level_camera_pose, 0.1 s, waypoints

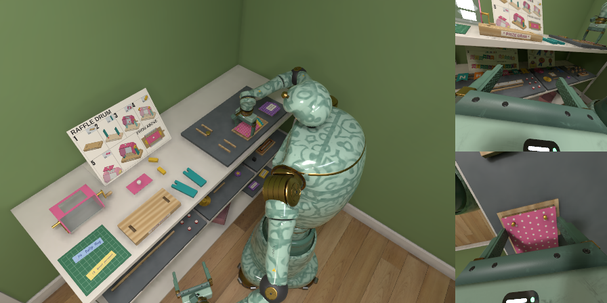R 140 1086 1115, 0 100 0, -76 0 64, 99. L -101 1157 378, -36 7 93, 93 4 36, 110. Base. Camera 1132, 3 75 66, 100 -4 0
R535771529500600500424500564099 L475789344464507593593504536110 B500500500

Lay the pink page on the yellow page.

R535769529501600499424501564110
